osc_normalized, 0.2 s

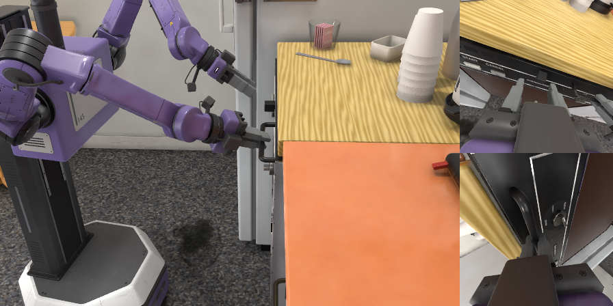R 658 -125 896, 75 52 -42, -44 -8 -89, 12. L 585 68 944, 79 14 -60, 26 -96 12, 51. Camera 841 -1091 1459, -23 82 -52, 97 25 -3

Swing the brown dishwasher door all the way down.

[-0.045, -0.003, -0.006, 0.000, 0.000, 0.001, 0.99, -0.059, 0.118, 0.116, -0.159, 0.061, 0.141, -0.23]
